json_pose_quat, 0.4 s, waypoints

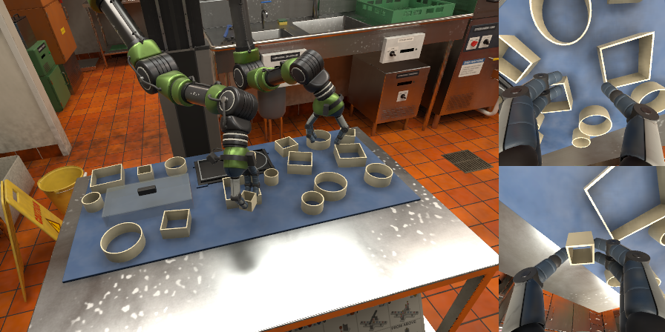R 682 99 84, 10 14 -98, -82 57 0, 32, tips 0 -26 145, 12 24 147, -12 23 147. L 494 397 91, 0 0 -100, 59 80 0, 57, tips 0 38 145, 12 -36 147, -12 -36 147. Base. Camera 1276 -9 626, -79 16 -59, 24 97 -6
{"right": {"position": [0.682, 0.099, 0.084], "rotation": [0.078, -0.463, 0.882, 0.039], "gripper": 0.032, "thumb": [0.000, -0.026, 0.145], "index": [0.012, 0.024, 0.147], "middle": [-0.012, 0.023, 0.147]}, "left": {"position": [0.494, 0.397, 0.091], "rotation": [0.001, -0.312, -0.950, -0.001], "gripper": 0.057, "thumb": [0.000, 0.038, 0.145], "index": [0.012, -0.036, 0.147], "middle": [-0.012, -0.036, 0.147]}, "base": [0.000, 0.000, 0.000]}

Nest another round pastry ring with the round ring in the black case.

{"right": {"position": [0.535, 0.065, 0.096], "rotation": [0.069, -0.618, 0.781, 0.056], "gripper": 0.017, "thumb": [0.000, -0.021, 0.144], "index": [0.012, 0.019, 0.146], "middle": [-0.012, 0.019, 0.146]}, "left": {"position": [0.540, 0.250, 0.078], "rotation": [-0.001, -0.510, -0.860, 0.000], "thumb": [0.000, 0.037, 0.145], "index": [0.012, -0.037, 0.147], "middle": [-0.012, -0.037, 0.147]}}
